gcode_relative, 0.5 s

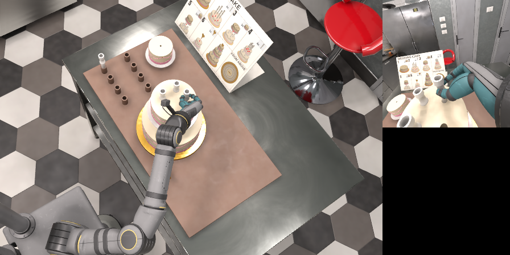R 620 173 317, 26 77 -58, 94 -33 -2, 6, tips 14 24 104, 14 49 106, 6 37 52. Base. Camera 201 -299 1570, 27 28 -92, 83 -55 8

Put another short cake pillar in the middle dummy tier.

G91 G1 X0.3 Y-0.7 Z-22.5 A0.0 B0.0 C0.0 S0.0
